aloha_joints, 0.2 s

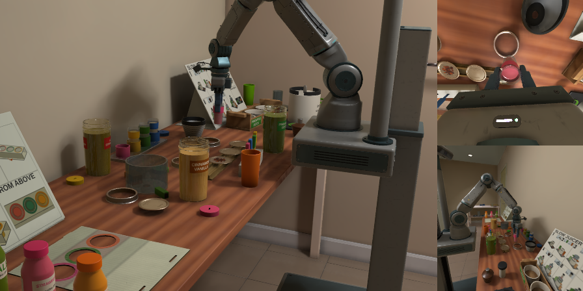R joints -17 35 -37 112 31 43 -50, 520 -102 144, 0 0 -100, 20 -98 0, 41. Torso joints 556. Base. Camera -125 1772 569, 31 -91 -28, -94 -33 3
[-0.289, 0.616, -0.650, 1.946, 0.535, 0.751, -0.878, 0.38, 0.556, 0.000, 0.000, 0.000]

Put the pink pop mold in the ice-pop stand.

[-0.376, 0.652, -0.654, 1.850, 0.528, 0.816, -0.719, 0.34, 0.556, 0.000, 0.000, 0.000]
